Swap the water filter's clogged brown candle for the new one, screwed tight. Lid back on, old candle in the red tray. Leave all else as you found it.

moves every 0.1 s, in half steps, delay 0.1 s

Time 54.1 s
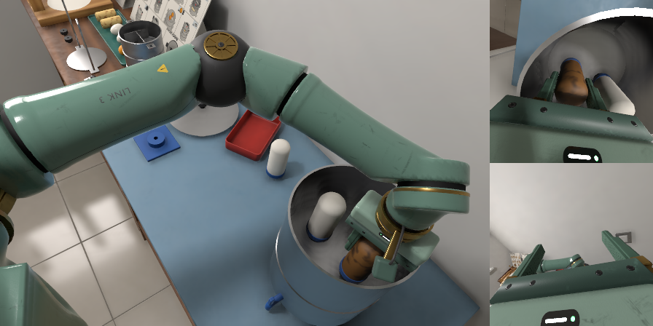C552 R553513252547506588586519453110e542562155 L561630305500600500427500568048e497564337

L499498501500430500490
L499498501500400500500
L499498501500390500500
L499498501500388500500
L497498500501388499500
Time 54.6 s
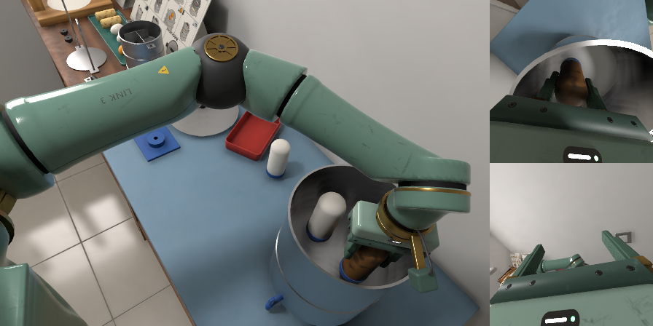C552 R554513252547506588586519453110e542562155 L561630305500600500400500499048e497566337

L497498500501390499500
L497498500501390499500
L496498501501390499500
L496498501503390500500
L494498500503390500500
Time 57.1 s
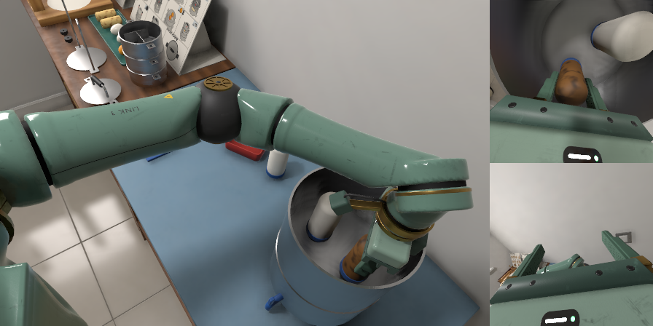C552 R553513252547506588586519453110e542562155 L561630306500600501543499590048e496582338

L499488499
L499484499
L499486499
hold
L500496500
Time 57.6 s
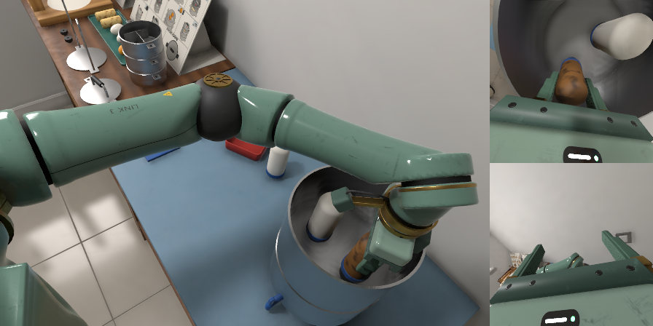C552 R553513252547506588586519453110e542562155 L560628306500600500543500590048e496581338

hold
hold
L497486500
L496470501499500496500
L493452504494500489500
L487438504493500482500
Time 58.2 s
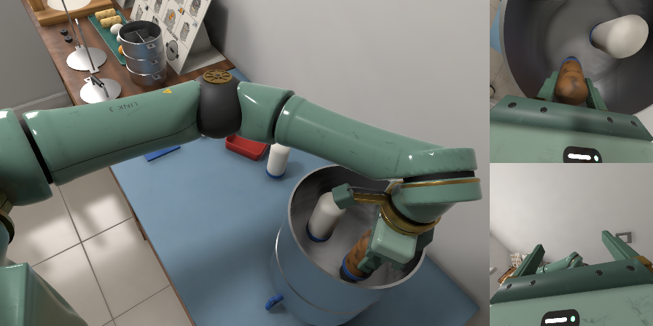C552 R554513252547506588586519453110e542562155 L560623306503600499543499590048e495579340

L483422506490500473500
L479412507486500469500
L477410508485500467500
L480416508486500469500
L484434507490500476500
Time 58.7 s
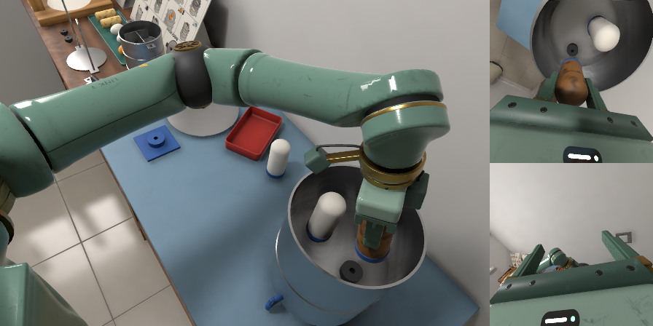C552 R553513252547506588586519453110e542562155 L555602308530595489542497591048e483577354

L490456504494500483500
L496478501497500492500
hold
hold
L499498499
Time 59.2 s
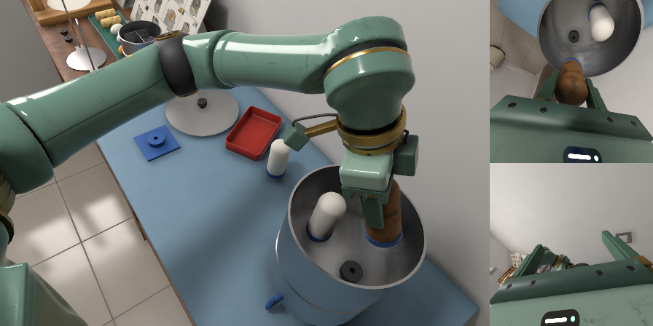C552 R553513252547506588586519453110e542562155 L554594309540591485542496591048e481577356

L497498503
L493498516504504499500
L486498534507510499500
L476500561513514499500
L470502583518518499500
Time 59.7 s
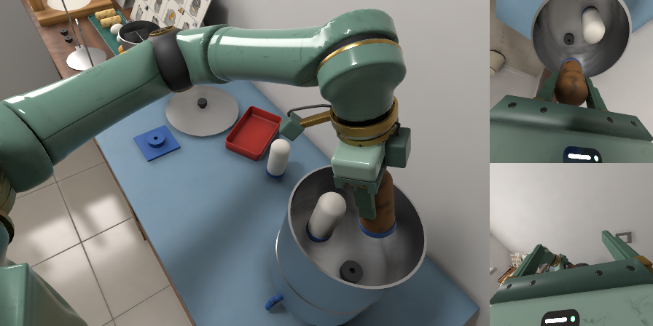C552 R554513252547506588586519453110e542562155 L551594316539591488548491587048e476576360

L466502596523522497500
L463502599524524499500
L461502600524524502500
L463502602524524502500
L463500602524522502500
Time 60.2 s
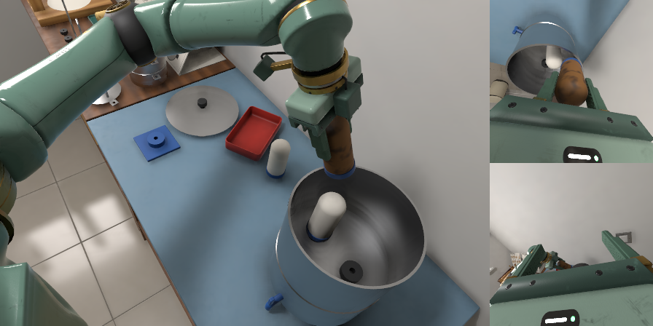C552 R553513252547506588586519453110e542562155 L541595343539592499566473571048e458573369

L463500602525522503500
L463502599524524504500
L463502602524524504500
L463508602524526504500
L463518599527528507500
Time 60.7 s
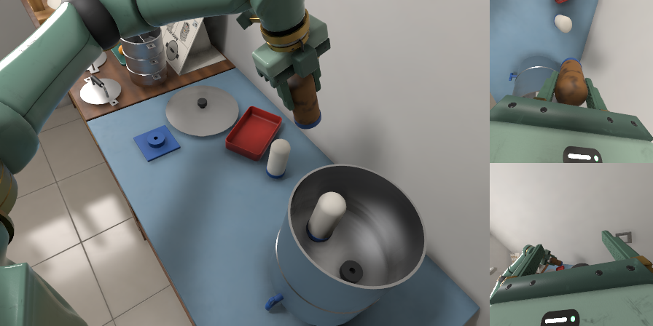C552 R553513252547506588586519453110e542562155 L531597371537592511580462546048e443571374

L463532596531530509500
L466546588532534510500
L469562576535536513500
L473574566535536513500
L476584552535538516500
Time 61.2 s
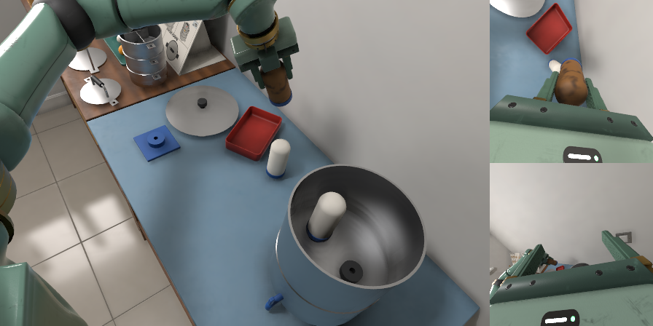C552 R553513252547506588586519453110e542562155 L522612394533590529593464506048e433574375

L480592542534536517500
L481596535534536520500
L483596531532534521500
L484592530530532521500
L487584527528530520500
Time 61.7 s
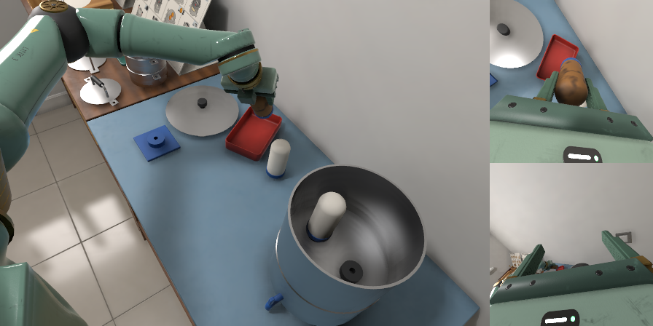C552 R553513252547506588586519453110e542562155 L517637405528584546594487467048e431580374

L489564520521524516500
L491544511514516511500
L497522503508508506500
hold
L499498499500500500500
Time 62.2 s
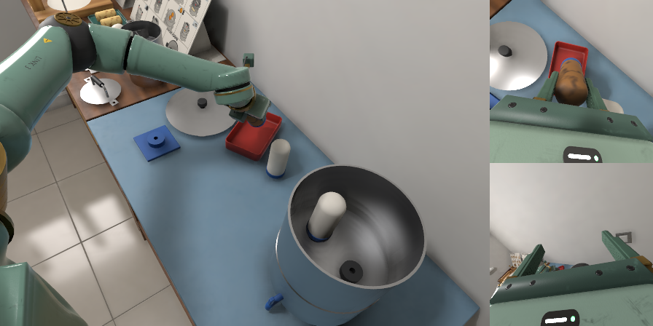C552 R553513252547506588586519453110e542562155 L516648409526581553589500455048e432583374

hold
L501498501500500500508
L507502513
L511508528500498500500
L517516545e528506497
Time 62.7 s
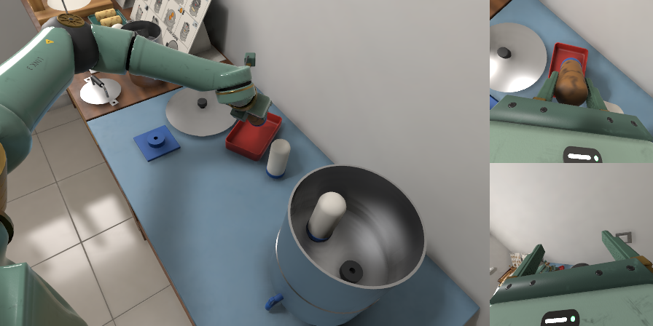C552 R553513252547506588586519453110e542562155 L517649412526581552589501455048e434584374

L522522554501498499500
L521526550
L514530534
L510532524
L507536518
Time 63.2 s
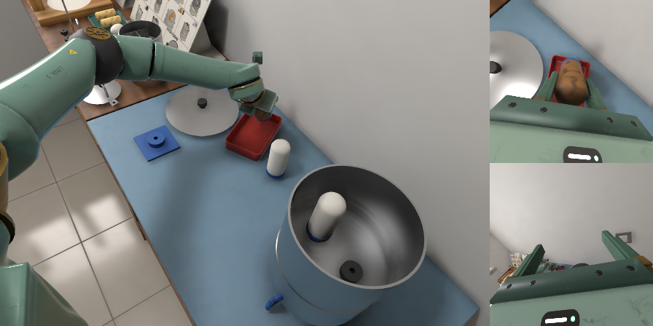C552 R553513252547506588586519453110e542562155 L522657424525581553590500456049e444588372

L504534510
L500526500
L494520491
L492514483499500499500
L489514480
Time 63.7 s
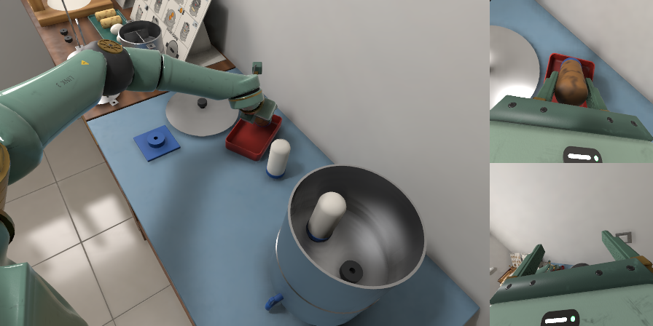C552 R553513252547506588586519453110e542562155 L522664424526581553590500456049e445592371

L490516479
L489520480
L490520482
L489522483
L490522484
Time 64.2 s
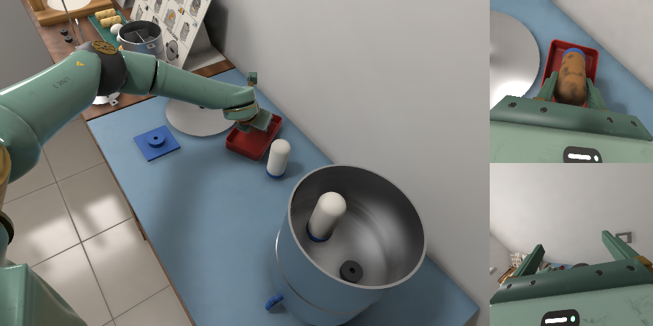C552 R553513252547506588586519453110e542562155 L519669418526581553590499456048e443593371

L492522486
L492522486
L493522487
L493522490
L493522490
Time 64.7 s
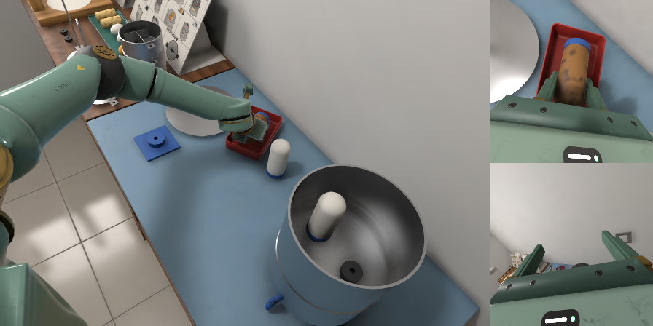C552 R553513252547506588586519453110e542562155 L517675415526581553590500456048e442595370

L494520491500500500514
L497512494499500501510
L499502499499500501500
hold
hold
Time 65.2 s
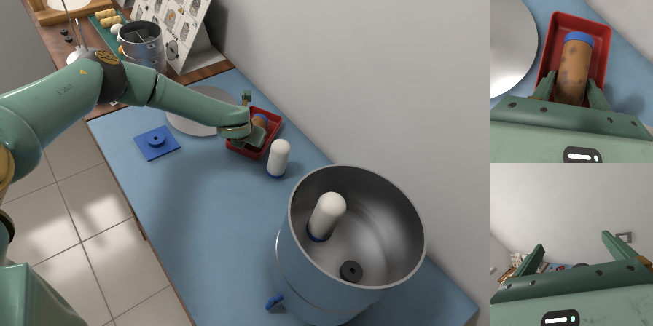C552 R553513252547506588586519453110e542562155 L517677414526581552590500456058e442596370

hold
L496482493
L494462486
L492438477
L490420470497502503503
L500410463491506508500
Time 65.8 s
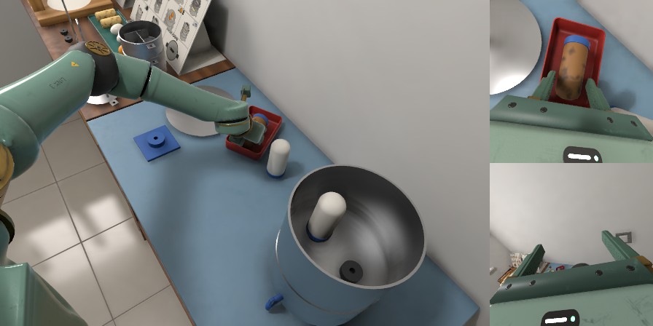C552 R553513252547506588586519453110e542562155 L515668410526581552590500456058e436590372

L516406459486510517505e503454508
L530410456479516524500
L540420452473520527503
L546438446466524528500
L547456442463528528500
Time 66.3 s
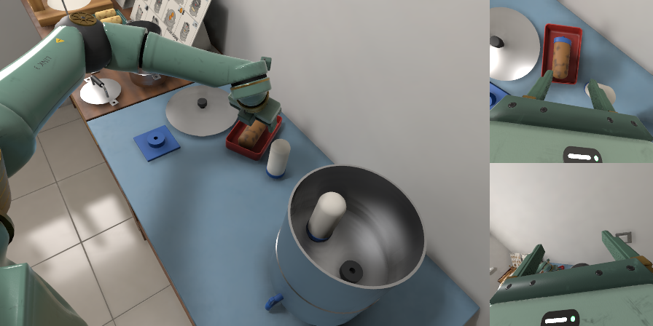C552 R553513252547506588586519453110e542562155 L522645398516593533582506443068e444581373

L547480442465528527500
L543500446467526521500
L534506458473520515500
L523504472482514510500
L510502484490508504500
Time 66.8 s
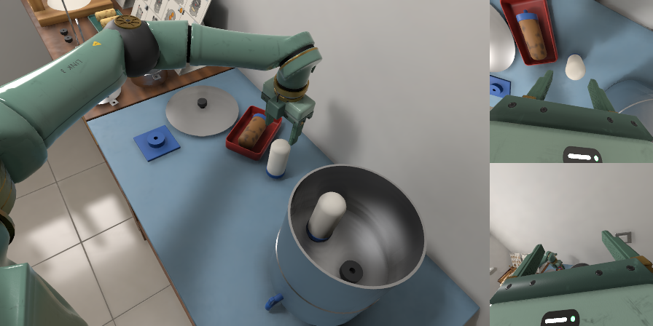C552 R554513252547506588586519453110e542562155 L533642385501600502566501425068e463580367

hold
hold
hold
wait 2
L499500501
hold
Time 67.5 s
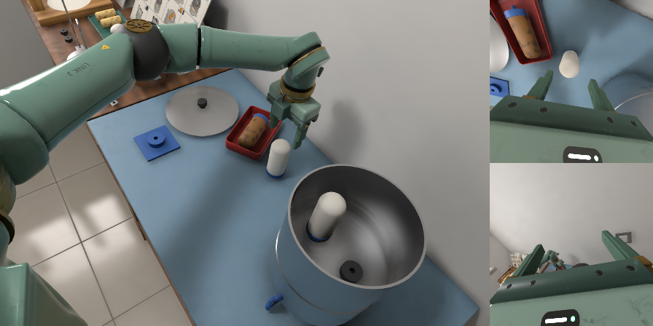C552 R553513252547506588586519453110e542562155 L533642384500600500564500423068e464580367

L500500500
hold
hold
L497516503
L497532506
L497546506
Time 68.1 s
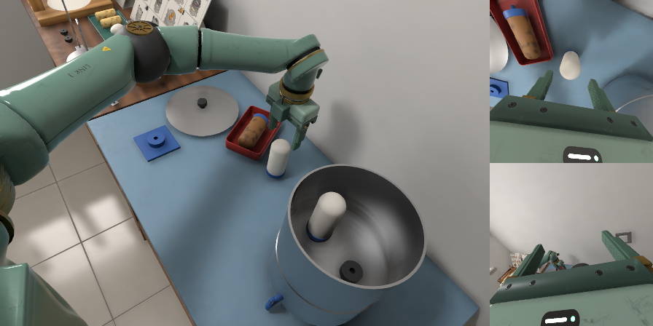C552 R553513252547506588586519453110e542562155 L533646385500600500564500423068e464582366

L497552503
L499556501
L500552500
L499548499
L497536500
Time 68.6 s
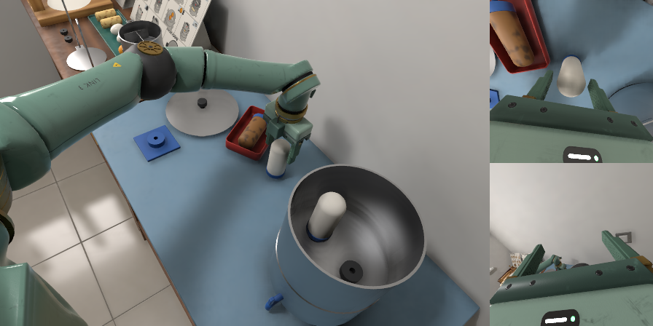C552 R553513252547506588586519453110e542562155 L533660385500600500564500423068e466589364

L499520499
L500506500
hold
L500498500500500500460
L499498499500500500460
L499498499500500500460
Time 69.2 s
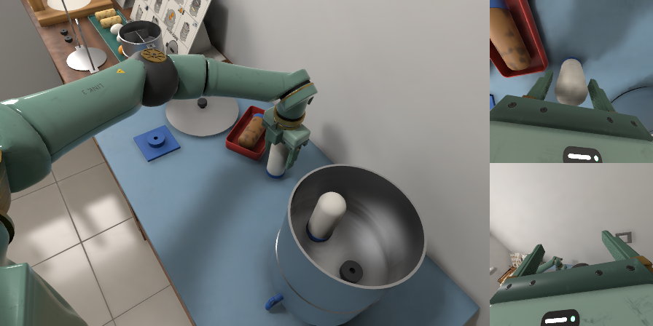C552 R553513252547506588586519453110e542562155 L533663385500600500564500423068e467590363

hold
hold
L500500500500500500460
L500500500500500500490
L500500500500500500490
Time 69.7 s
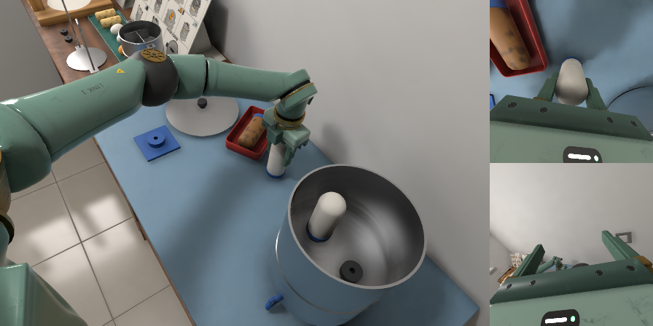C552 R553513252547506588586519453110e542562155 L533663385500600500564500423048e467590363

L500500500500500500490
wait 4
L499482501
L500466500
L500456500
L499458499
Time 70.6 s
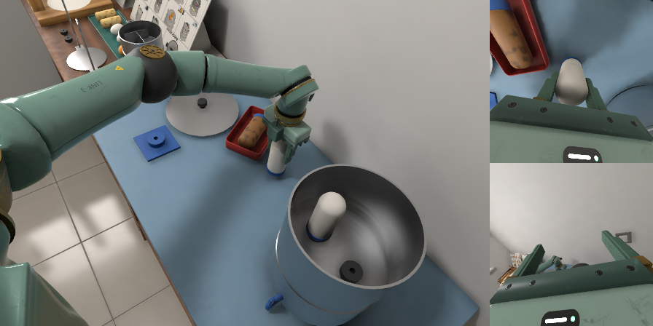C552 R553513252547506588586519453110e542562155 L533659385500600500564500423048e466587364

L500472500
hold
hold
hold
L501480499503490494500
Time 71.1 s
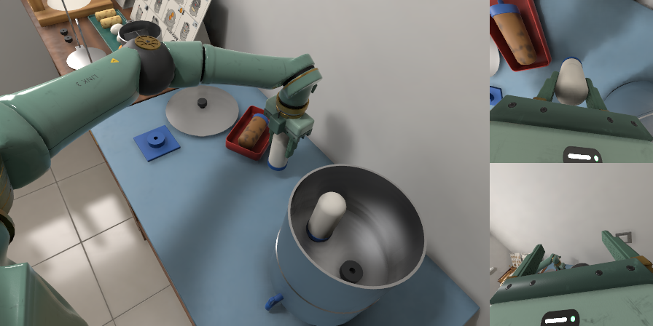C552 R553513252547506588586519453110e542562155 L533655385500600500564500423048e465586365

L503462500504480487500
L504438499502468479500
L506418497500456472500
L510404499499448467500
L510398499496446465500
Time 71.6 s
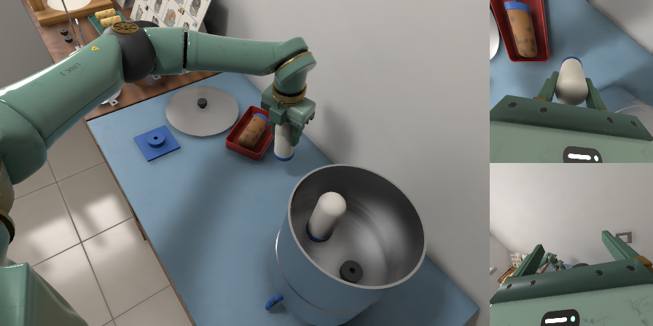C552 R553513252547506588586519453110e542562155 L535639385517598504582488445048e453581371

L510398499495448463500
L511398497490448462500
L511396494485448462500
L510396487479448462500
L513402470476448465500
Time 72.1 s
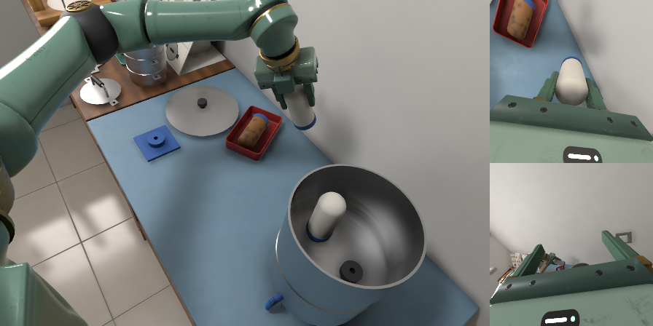C552 R553513252547506588586519453110e542562155 L537612384547588512588454492048e440576374

L516412451470450470500
L520434429466458480500
L523454412466466489500
L520476404467472498500e544492493
L520490398469478506500
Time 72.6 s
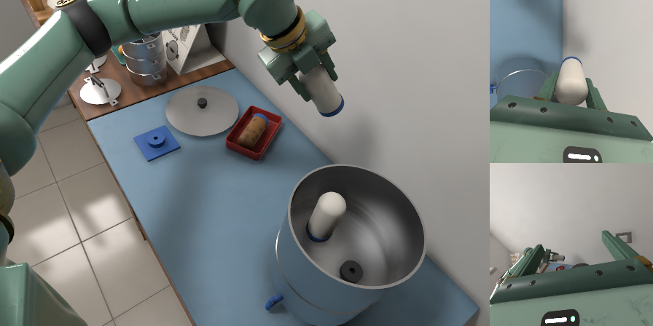C552 R553513252547506588586519453110e542562155 L542593366559580510571443541048e445574373

L519496397472480508500
L519498397473482510500
L519500397473482513500
L519500397473480513500
L517500398474480511500
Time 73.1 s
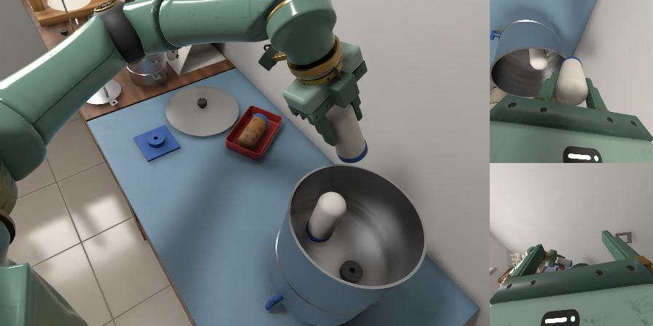C552 R553513252547506588586519453110e542562155 L548593339550587498565464567048e463574368

L517498395476480513500
L517498401477482514500
L516498411479484513500
L512498432483486508500
L507498453489490506500
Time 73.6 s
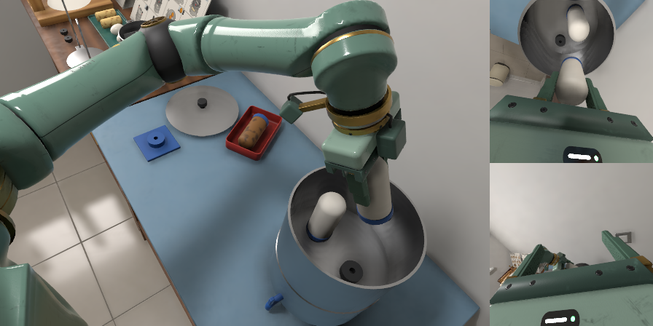C552 R554513252547506588586519453110e542562155 L553593313541590487555488583048e479575358

L502498479494496503500
L499498493
hold
hold
L504510499503500506500
L508524497506500514500
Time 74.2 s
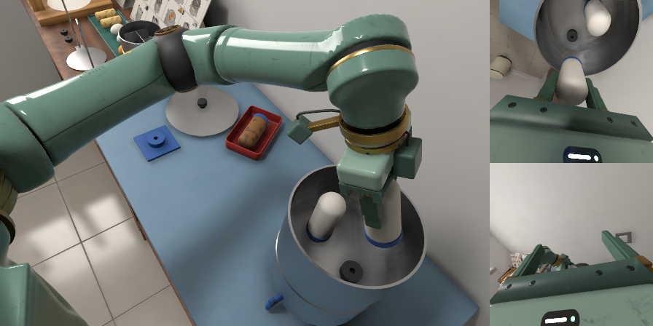C552 R553513252547506588586519453110e542562155 L554594308539591485552492585048e481575356

L514542494510500524500
L517556492513498530500
L521564490514498534500
L521568490515498535500
L517564492511498528500
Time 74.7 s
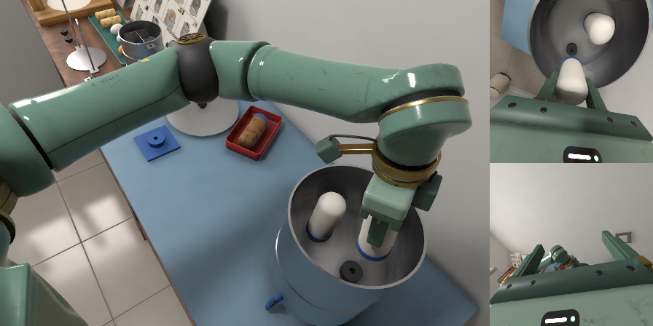C552 R553513252547506588586519453110e542562155 L559608306513599494553498585048e493572343

L511558494508500520500
L504546499
L500536500503500503500
L497520500
hold
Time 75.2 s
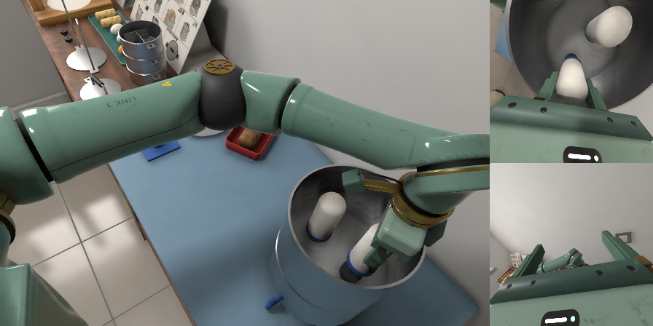C552 R553513252547506588586519453110e542562155 L561622306499600500553501585048e497576337

hold
hold
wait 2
L499508499
L496518499
L496520499
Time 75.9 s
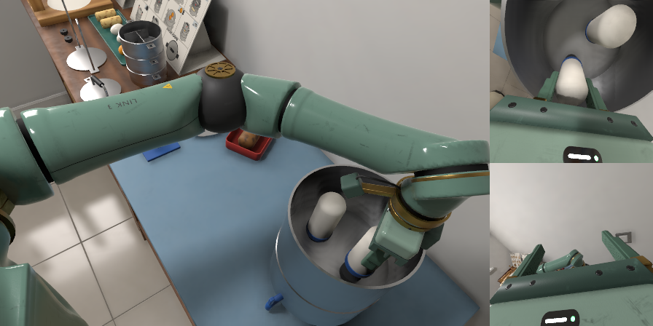C552 R553513252547506588586519453110e542562155 L561624305499600500553500585048e497577337

L497514500
L499508499
L499508499
L499508499
L500508500
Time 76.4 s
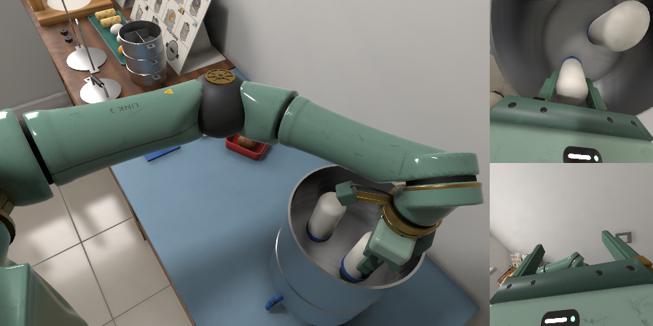C552 R553513252547506588586519453110e542562155 L561628305499600500553500585048e497579337

L500508500
L497508500
L499502499499500499500
hold
hold
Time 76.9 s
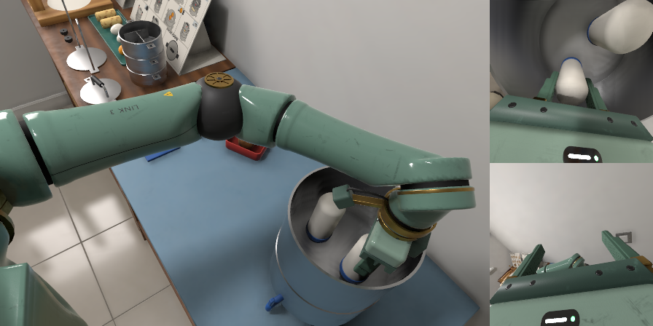C552 R553513252547506588586519453110e542562155 L561630306500600500553500585048e497580337

L501500499500546500500
L501500499497592500500
L500500500497608500500
L500500500497610500500
L501500499497612500500
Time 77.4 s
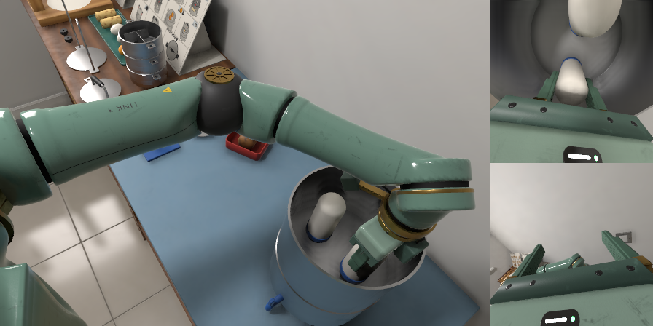C552 R553513252547506588586519453110e542562155 L561630306500600500593500537048e497577338

L501500499499612501500
L501500499499612501500
L501500499497612503500
L503500500497610503500
L503500500497610503500
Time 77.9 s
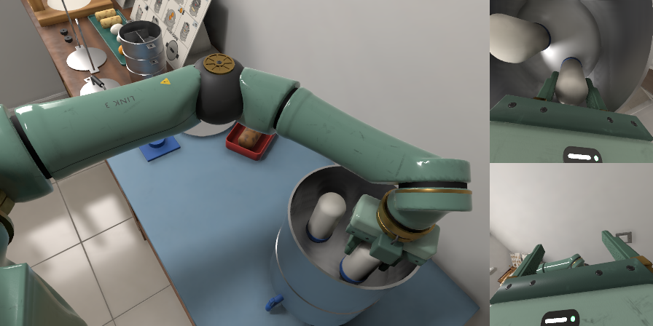C552 R553513252547506588586519453110e542562155 L561630305501600500579500439048e497572338

L503500500499610501500
L503500500499608501500
L503500500499610501500
L503500500499612501500
L503500497499612501500
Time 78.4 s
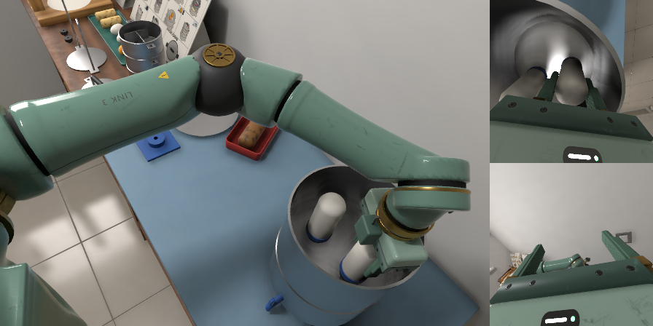C552 R553513252547506588586519453110e542562155 L561630306501600500488500401048e497568338

L503500497499610501500
L503500497499610501500
L503500497499610501500
L503500497499612501500
L503500497499610501500
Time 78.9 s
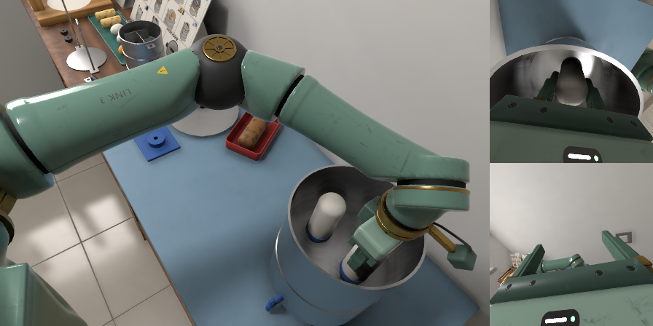C552 R553513252547506588586519453110e542562155 L561630306501600500408501460048e497565337

L500500497499612504500
L500500497500610503500
L500500497500610503500
L500500497500604503500
L500500497500564503500
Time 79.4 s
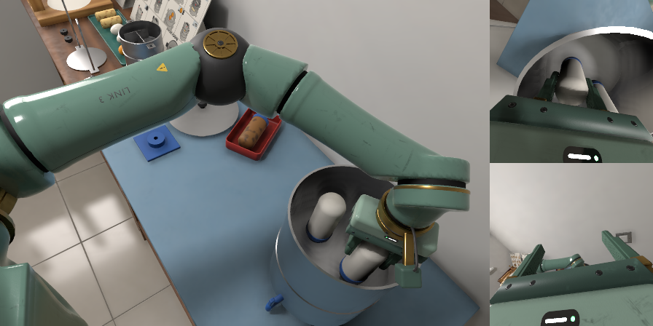C552 R553513252547506588586519453110e542562155 L561630306501600500418501558048e497563337

L500500497500524503500
hold
hold
L500502497500500503514
L500502497500500503511
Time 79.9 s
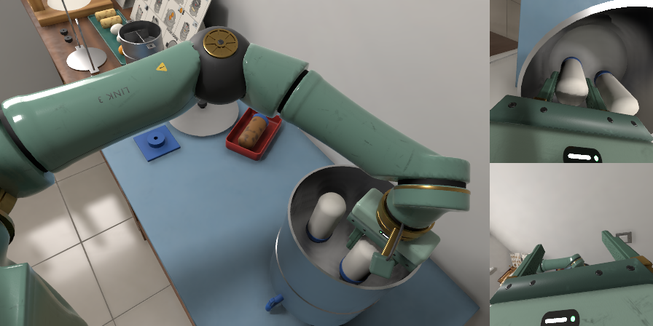C552 R553513252547506588586519453110e542562155 L561630306501600500431501572053e497563336

hold
hold
L497498500500492500500
L497498500501454501500e499508501
L499498501501414501500
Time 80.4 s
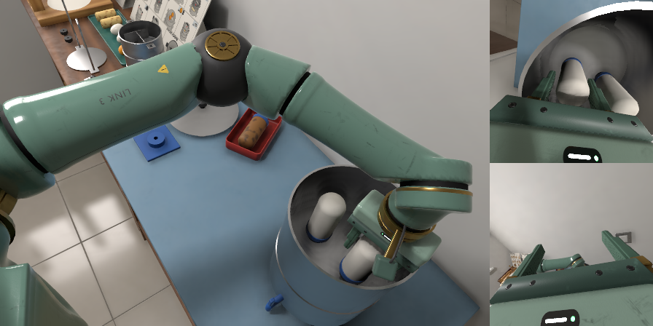C552 R553513252547506588586519453110e542562155 L561630305500600500421500562059e497563336

L500500500500394500500
L499500499501392499500
L497498500503390500500
L499498501500392500500
L500500500500392500500
